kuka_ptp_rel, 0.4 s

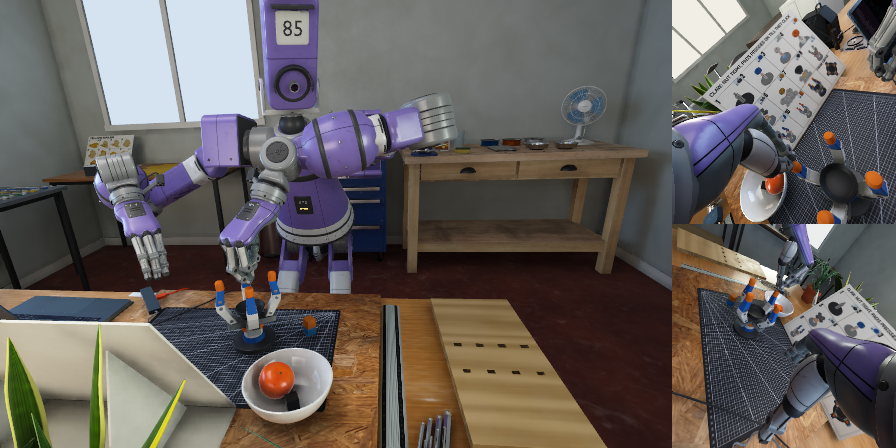R joints 41 61 6 129 81 -84 -8, 416 -258 171, 0 -1 -100, 70 71 -1, 96, tips 15 -12 123, 21 106 124, 4 106 125, -13 107 122. L joints 137 30 -105 113 67 -58 64, 514 -15 192, 0 0 -100, -88 48 0, 0, tips 14 -40 124, 24 -48 125, 6 -50 125, -10 -41 63. Torso joints 357. Base. Camera 1081 223 479, -94 -11 -32, -11 99 -4

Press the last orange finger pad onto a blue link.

L: PTP_REL {A1 -1.22, A2 0.11, A3 -0.59, A4 0.11, A5 -2.05, A6 0.26, A7 0.84}
